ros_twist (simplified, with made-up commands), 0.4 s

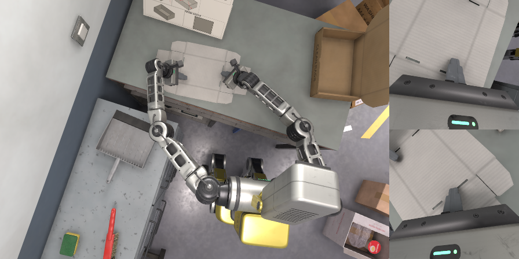R 584 183 18, 34 49 -80, 82 -57 0, 0. L 541 376 18, 7 -59 -80, -99 -10 -2, 0. Base. Camera 197 297 1256, 7 0 -100, 11 -99 1

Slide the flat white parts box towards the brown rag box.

right_twist: {linear: {x: -0.062, y: -0.132, z: 0.008}, angular: {x: 0.00, y: -0.01, z: 0.23}}
right_gripper: {position: 0.000}
left_twist: {linear: {x: -0.062, y: -0.131, z: 0.008}, angular: {x: 0.01, y: 0.00, z: -0.09}}
left_gripper: {position: 0.000}
cmd_vel: {linear: {x: 0.001, y: 0.001}, angular: {z: 0.002}}
